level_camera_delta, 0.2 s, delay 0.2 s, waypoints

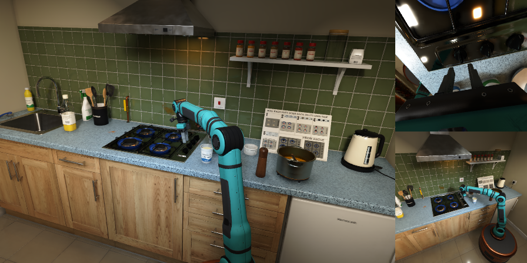R -56 628 1492, 16 99 -5, 32 0 95, 31. Base. Camera 720, 1 36 93, 100 -3 0

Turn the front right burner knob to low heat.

R500519501499500500500 B500500500
